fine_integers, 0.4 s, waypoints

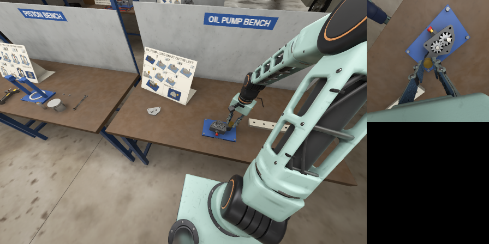R 453 -36 87, -1 0 -100, 49 87 0, 26. Base. Camera -10 151 671, 56 13 -82, 22 -98 0
45347,-3618,8661,-7875,-30289,5,2612,0,0,0

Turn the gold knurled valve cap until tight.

45721,-3640,8648,-20407,-23864,126,0,0,-3,-2
